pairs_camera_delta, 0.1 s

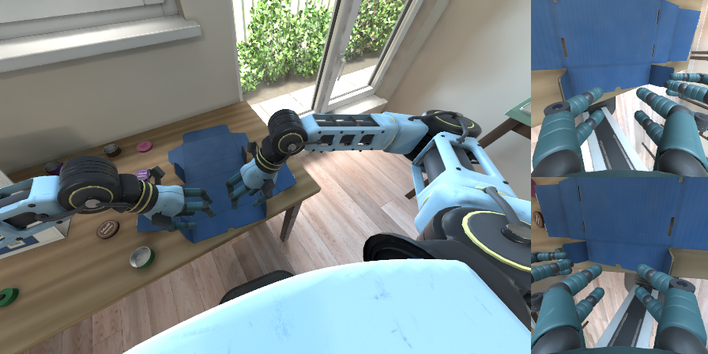R -57 57 474, -44 64 63, 83 1 56, 44, tips 19 -30 131, 19 30 131, -19 30 131, -19 -30 131. L -166 91 448, 43 37 82, 83 -52 -21, 43, tips 19 30 131, 19 -29 131, -19 -30 131, -19 30 131. Base. Head -20 55. Camera 535, 0 -57 -82

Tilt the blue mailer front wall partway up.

R: position x=+2 y=-1 z=+1 rotation rx=+0.7 ry=+1.0 rz=-0.4 grip=-1 thumb thumb_x=+0 thumb_y=+3 thumb_z=+0 index index_x=+0 index_y=-2 index_z=+0 middle middle_x=+0 middle_y=-2 middle_z=+0 ring ring_x=+0 ring_y=+3 ring_z=+0 | L: position x=-1 y=-5 z=+4 rotation rx=+0.2 ry=-1.6 rz=+0.8 grip=-1 thumb thumb_x=+0 thumb_y=-2 thumb_z=+0 index index_x=+0 index_y=+1 index_z=+0 middle middle_x=+0 middle_y=+2 middle_z=+0 ring ring_x=+0 ring_y=-2 ring_z=+0 | base forward=+0 left=+0 turn_left=+0.0
